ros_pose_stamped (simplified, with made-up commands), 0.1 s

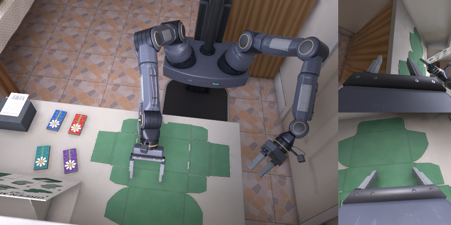R 779 -215 787, 67 1 -74, 2 -100 0, 100. L 707 203 808, 61 -59 -54, 2 -67 74, 70. Base. Camera 1166 -135 1790, -57 -2 -82, -12 99 5
right_pose: {position: {x: 0.7792, y: -0.2146, z: 0.7867}, orientation: {x: -0.934, y: -0.007, z: -0.358, w: 0.004}}
right_gripper: {position: 0.1000}
left_pose: {position: {x: 0.7067, y: 0.2029, z: 0.8080}, orientation: {x: 0.866, y: 0.138, z: 0.290, w: 0.384}}
left_gripper: {position: 0.0700}
base: {forward: 0.0000, left: 0.0000, turn_left: 0.000}

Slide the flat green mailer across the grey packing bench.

right_pose: {position: {x: 0.7794, y: -0.2152, z: 0.7811}, orientation: {x: -0.933, y: -0.007, z: -0.359, w: 0.004}}
left_pose: {position: {x: 0.7066, y: 0.2029, z: 0.8081}, orientation: {x: 0.866, y: 0.138, z: 0.290, w: 0.384}}
